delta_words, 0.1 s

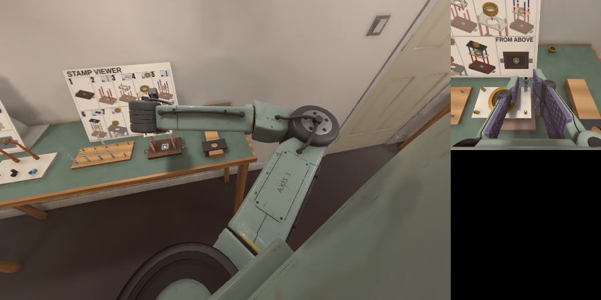R -225 362 497, -17 58 79, 98 0 21, 24. Base. Camera 515, 0 74 68, 100 0 0

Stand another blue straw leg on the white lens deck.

R up 6 near 3 B500500500
